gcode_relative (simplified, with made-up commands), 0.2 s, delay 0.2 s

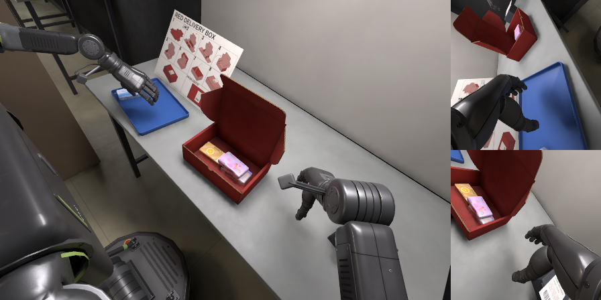R 473 -291 164, 0 0 -100, 87 49 0, 84, tips 15 -3 124, 21 96 125, 4 96 125, -12 96 121, -28 97 106. L 413 369 88, 35 13 -93, -34 94 0, 76, tips 15 -1 124, 21 -92 125, 4 -92 125, -13 -93 122, -28 -94 107. Base. Camera 130 -290 635, 50 38 -78, 71 -70 11

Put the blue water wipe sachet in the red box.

T1 G91 G1 X0.1 Y0.3 Z0.1 A0.0 B0.0 C0.0 S84.0
T2 G91 G1 X3.0 Y33.8 Z-6.7 A0.5 B0.1 C-8.4 S76.3
